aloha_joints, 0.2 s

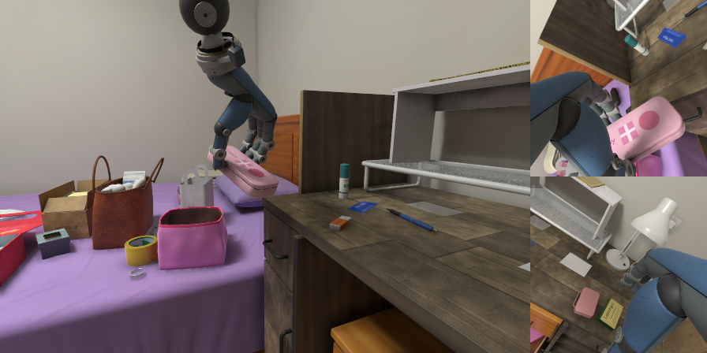R joints 138 2 51 112 86 50 -72, 597 65 1029, 0 0 -100, 100 0 0, 154, tips 26 -17 196, 37 167 199, 7 168 200, -22 168 194. L joints 124 5 -41 109 -31 18 30, 566 735 870, -20 34 -92, -91 -40 5, 77, tips 27 -22 198, 37 -125 199, 7 -125 199, -22 -124 194. Torso joints 247. Camera 403 134 941, 36 92 -18, 93 -36 -1
[2.168, 0.084, -0.711, 1.897, -0.549, 0.315, 0.520, 0.50, 0.027, -0.022, 0.198, 0.037, -0.125, 0.199, 0.007, -0.125, 0.199, -0.022, -0.124, 0.194, 2.417, 0.029, 0.888, 1.953, 1.504, 0.872, -1.261, 1.00, 0.026, -0.017, 0.196, 0.037, 0.167, 0.199, 0.007, 0.168, 0.200, -0.022, 0.168, 0.194, 0.247]

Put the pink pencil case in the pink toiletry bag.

[2.075, 0.094, -0.804, 1.853, -0.513, 0.339, 0.531, 0.40, 0.026, -0.039, 0.196, 0.037, -0.115, 0.199, 0.007, -0.119, 0.198, -0.022, -0.122, 0.193, 2.418, 0.031, 0.889, 1.952, 1.508, 0.873, -1.266, 1.00, 0.026, -0.017, 0.196, 0.037, 0.167, 0.199, 0.007, 0.168, 0.200, -0.022, 0.168, 0.194, 0.246]
